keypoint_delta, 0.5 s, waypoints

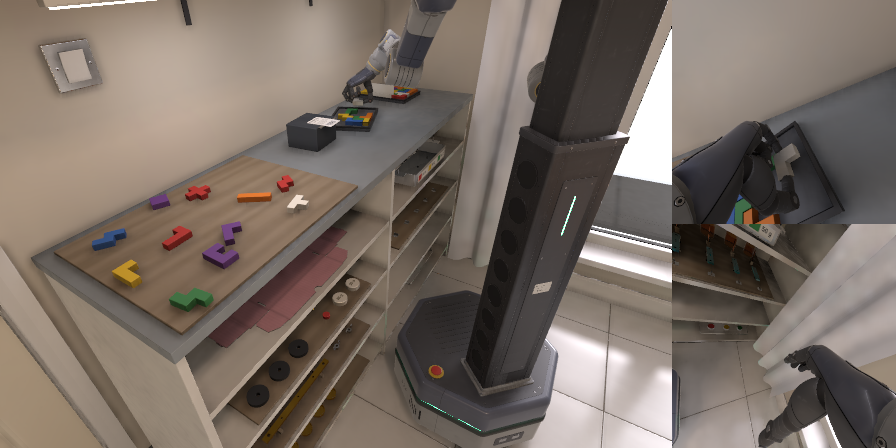R 715 702 1131, 0 100 -1, -22 1 97, 96, tips 15 -12 123, 21 106 124, 4 106 125, -13 107 122, -28 104 102. L 66 415 1404, -1 100 1, 98 1 -21, 21, tips 16 -22 107, 17 -71 108, 6 -45 63, -10 -43 55, -22 -42 51. Base. Camera 1327, -2 56 83, 100 4 0

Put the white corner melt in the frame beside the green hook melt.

R500500500499500499499500499t500500500 L503502506487501504516501497t500493498i501508497m500500500r500500500l500500500 B500500500
